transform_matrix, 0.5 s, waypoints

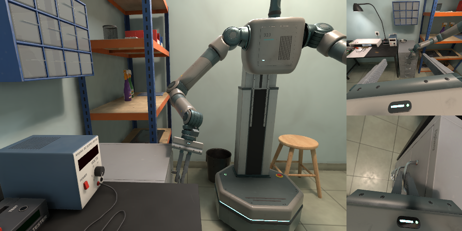R 580 -521 631, 40 -22 -89, 1 -97 24, 13. L 666 71 1103, -3 -95 -32, -99 -1 12, 128. Camera 1278 -481 1076, -97 -8 -24, -8 100 -2
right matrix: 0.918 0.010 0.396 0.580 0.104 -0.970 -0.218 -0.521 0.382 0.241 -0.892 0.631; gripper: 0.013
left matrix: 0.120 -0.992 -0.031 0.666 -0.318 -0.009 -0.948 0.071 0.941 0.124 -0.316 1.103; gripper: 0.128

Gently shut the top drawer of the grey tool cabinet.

right matrix: 0.919 0.001 0.393 0.578 0.096 -0.971 -0.220 -0.522 0.381 0.240 -0.893 0.634; gripper: 0.030
left matrix: 0.119 -0.992 -0.030 0.666 -0.317 -0.009 -0.948 0.071 0.941 0.122 -0.316 1.103
